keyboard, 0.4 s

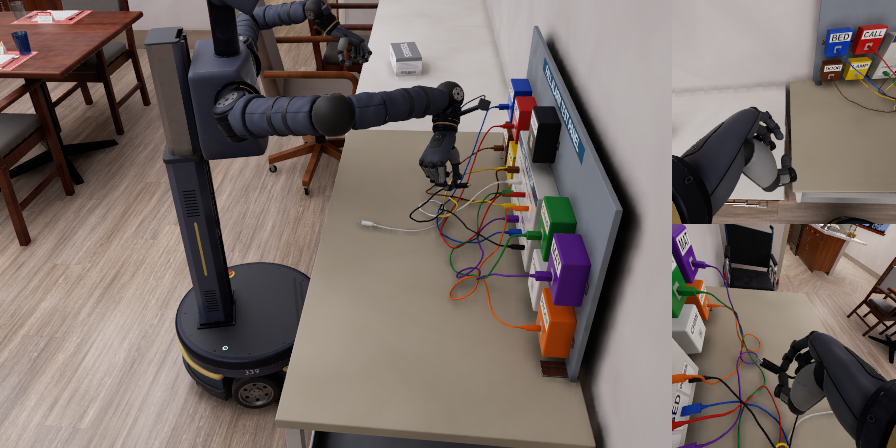R 244 763 1227, 29 93 -24, -64 0 -77, 0, tips 18 36 107, 20 51 108, 7 45 63, -10 42 56, -22 42 51. L 37 716 1932, 10 87 -49, -98 0 -19, 13, tips 17 -27 107, 17 -67 107, 6 -43 74, -10 -40 66, -21 -39 59. Base. Camera 941, -2 57 82, 100 4 0

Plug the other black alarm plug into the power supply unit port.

R> d64 r58 w35 i2 q24 j5 thumb 0 3 -1 index 0 -2 -1 middle 0 1 0 ring 1 1 -2 L> x1
